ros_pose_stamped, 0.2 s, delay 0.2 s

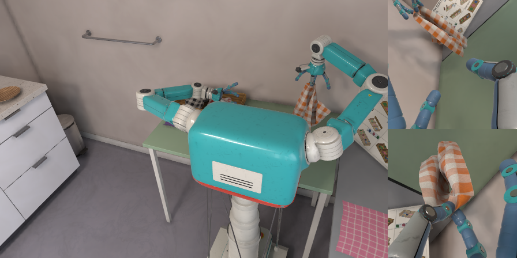R 513 -166 327, 17 4 -98, 98 -14 16, 0, tips 0 -5 124, 75 0 122, 0 7 123, -75 0 122. L 422 190 221, 16 -97 -17, -99 -15 -5, 50, tips 0 32 123, 96 0 108, 0 -32 123, -96 0 108. Base. Camera -833 -241 1095, 68 38 -62, 42 -90 -9
right_pose: {position: {x: 0.5129, y: -0.1665, z: 0.3268}, orientation: {x: 0.751, y: 0.654, z: 0.078, w: 0.041}}
right_gripper: {position: 0.0000}
right_thumb: {thumb_x: 0.0000, thumb_y: -0.0048, thumb_z: 0.1239}
right_index: {index_x: 0.0752, index_y: 0.0000, index_z: 0.1216}
right_middle: {middle_x: 0.0000, middle_y: 0.0067, middle_z: 0.1225}
right_ring: {ring_x: -0.0752, ring_y: 0.0000, ring_z: 0.1222}
left_pose: {position: {x: 0.4218, y: 0.1896, z: 0.2214}, orientation: {x: 0.571, y: -0.511, z: 0.499, w: 0.405}}
left_gripper: {position: 0.0502}
left_thumb: {thumb_x: 0.0000, thumb_y: 0.0318, thumb_z: 0.1232}
left_index: {index_x: 0.0961, index_y: 0.0000, index_z: 0.1082}
left_middle: {middle_x: 0.0000, middle_y: -0.0318, middle_z: 0.1233}
left_ring: {ring_x: -0.0963, ring_y: 0.0000, ring_z: 0.1085}
base: {forward: 0.0000, left: 0.0000, turn_left: 0.000}

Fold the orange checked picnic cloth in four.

right_pose: {position: {x: 0.4877, y: -0.1489, z: 0.3697}, orientation: {x: 0.751, y: 0.653, z: 0.092, w: 0.046}}
right_thumb: {thumb_x: 0.0000, thumb_y: 0.0283, thumb_z: 0.0926}
right_index: {index_x: 0.0756, index_y: 0.0000, index_z: 0.1214}
right_middle: {middle_x: 0.0000, middle_y: -0.0342, middle_z: 0.0784}
right_ring: {ring_x: -0.0759, ring_y: 0.0000, ring_z: 0.1217}
left_pose: {position: {x: 0.4218, y: 0.1897, z: 0.2214}, orientation: {x: 0.571, y: -0.511, z: 0.500, w: 0.405}}
left_gripper: {position: 0.0504}
left_index: {index_x: 0.0964, index_y: 0.0000, index_z: 0.1080}
left_middle: {middle_x: 0.0000, middle_y: -0.0314, middle_z: 0.1233}
left_ring: {ring_x: -0.0966, ring_y: 0.0000, ring_z: 0.1081}
base: {forward: 0.0001, left: 0.0000, turn_left: 0.000}
